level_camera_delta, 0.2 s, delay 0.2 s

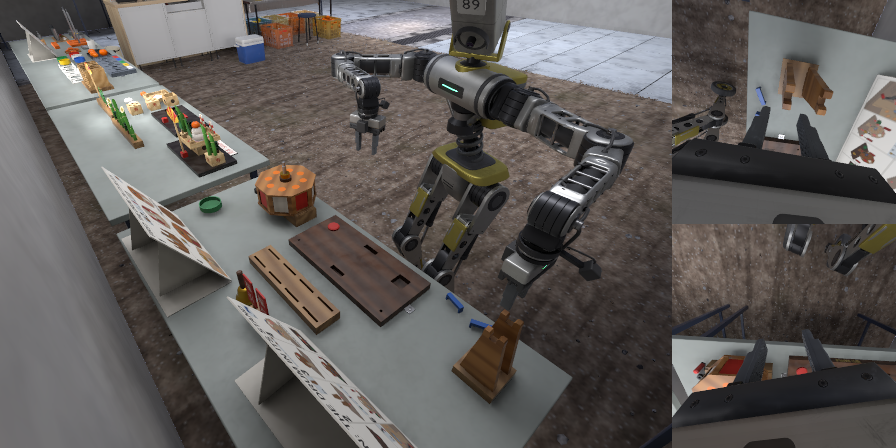R 97 590 1138, 0 100 0, 84 0 -54, 50. L 344 568 464, 0 100 1, -80 1 -60, 38. Base. Camera 800, -1 63 78, 100 1 0

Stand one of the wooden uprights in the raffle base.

R500500500 L506515485499493500500 B500500500
